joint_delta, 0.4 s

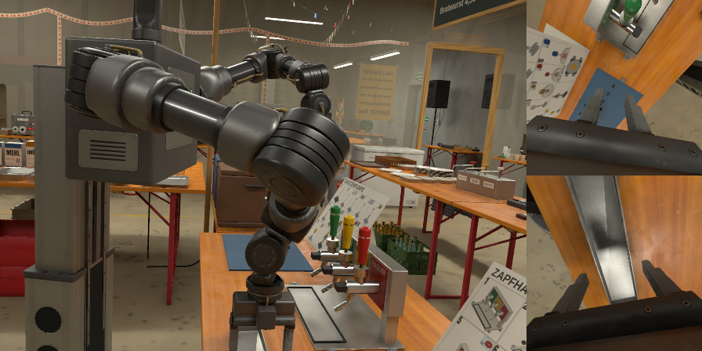R joints 79 27 -124 118 -58 -26 -108, 360 -209 828, 0 0 -100, 97 24 0, 88. L joints 126 51 -126 123 -72 14 -80, 437 360 1101, 0 0 -100, -84 -54 0, 35. Torso joints 825. Base. Camera 409 -988 1287, -8 99 -15, 99 9 7

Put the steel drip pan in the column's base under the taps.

R453490494444530478451500 L500500500500500500499500 B500500500
